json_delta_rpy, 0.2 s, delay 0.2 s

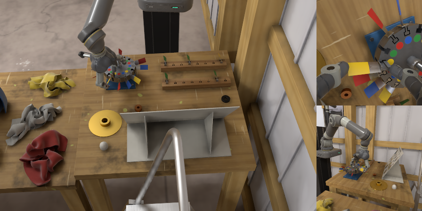R 668 -169 113, -19 8 -98, -94 27 20, 68, tips 0 -46 176, 30 94 176, 0 45 178, -30 94 176. Base. Camera 1717 162 1217, -63 -7 -77, -8 100 -3

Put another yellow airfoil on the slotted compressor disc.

{"arm": {"position": {"x": 0.1, "y": 0.6, "z": -3.4}, "grip": 0.35}}
